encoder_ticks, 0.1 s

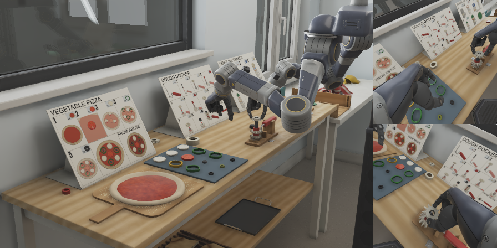R joints 43 45 -95 110 28 -66 56, 418 5 126, -11 27 -96, 96 29 -3, 20, tips 15 21 125, 15 68 126, 7 44 67, -10 42 60, -21 41 55. L joints 91 58 -83 105 86 -71 -8, 414 281 198, -13 -32 -94, -93 38 0, 32, tips 15 -14 124, 15 -79 125, 6 -43 74, -10 -40 66, -22 -39 59. Torso joints 707. Base. Camera -451 1774 713, 55 -78 -31, -82 -57 0
2537,2557,966,3296,2370,1303,2681,20,15,21,125,15,68,126,7,44,67,-10,42,60,-21,41,55,3083,2710,1102,3247,3022,1242,1958,32,15,-14,124,15,-79,125,6,-43,74,-10,-40,66,-22,-39,59,707,0,0,2048

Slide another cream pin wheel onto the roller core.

2544,2548,957,3288,2361,1314,2677,5,16,27,124,16,63,125,7,44,67,-10,42,60,-21,41,55,3082,2710,1102,3246,3022,1242,1958,32,15,-14,124,15,-79,125,6,-43,74,-10,-40,66,-21,-39,59,707,0,0,2048
